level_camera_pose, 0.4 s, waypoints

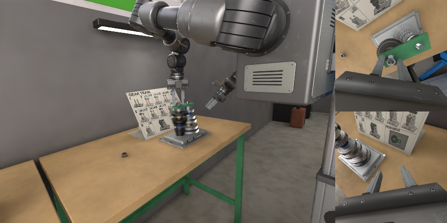R 258 225 1087, -71 71 1, 0 0 100, 51. L 49 147 870, 0 100 0, 100 0 8, 34. Base. Camera 358, -1 22 98, 100 6 0
R565556522429571501500500600051 L512537468500600500600500508034 B500500500

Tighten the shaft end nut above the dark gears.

L512537468500600500550500587034
